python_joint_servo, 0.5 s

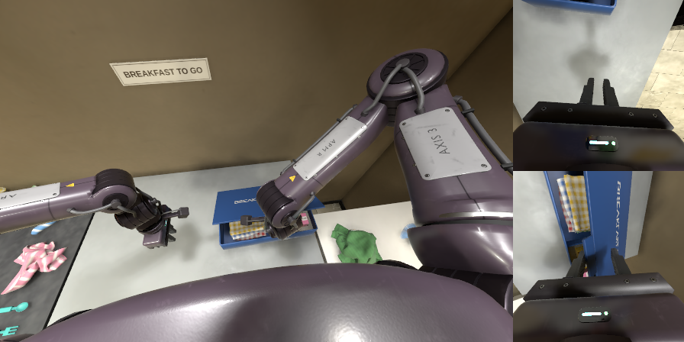R joints 102 15 -129 133 -64 -39 112, 350 -88 234, 45 1 -89, 89 3 45, 46. L joints 97 64 -124 128 -66 -14 62, 329 249 215, 0 0 -100, -100 -2 0, 17. Torso joints 908. Base. Head -8 54. Camera 128 -9 809, 58 -8 -81, -14 -99 0
right.servo_j([1.783, 0.263, -2.256, 2.313, -1.124, -0.684, 1.946])
right.gripper.move(0.046)
left.servo_j([1.697, 1.111, -2.166, 2.231, -1.146, -0.251, 1.075])
left.gripper.move(0.017)
torso.move(0.908)
base.move(0.000, 0.000, 0.000)
head.move(-0.140, 0.943)

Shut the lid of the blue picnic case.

right.servo_j([1.646, 0.149, -2.327, 2.270, -1.190, -0.870, 2.093])
head.move(-0.139, 0.941)
